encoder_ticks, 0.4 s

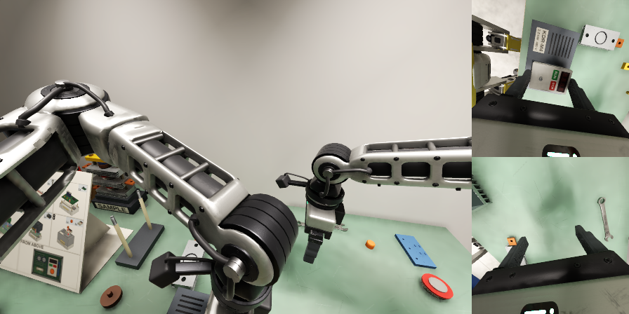R joints 105 27 -116 99 -79 70 -14, 440 -101 141, 0 0 -100, 99 -16 0, 94. L joints 103 16 -101 131 -80 88 22, 243 63 173, 1 21 -98, 100 -1 1, 73. Torso joints 426. Base. Camera 129 17 525, 85 17 -50, 19 -98 0
3246,2360,733,3175,1154,2846,1889,94,3222,2228,902,3539,1132,3048,2304,73,426,0,0,2048

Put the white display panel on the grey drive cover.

3246,2360,733,3176,1154,2846,1889,94,3195,2205,875,3538,1095,3029,2329,64,426,0,0,2048
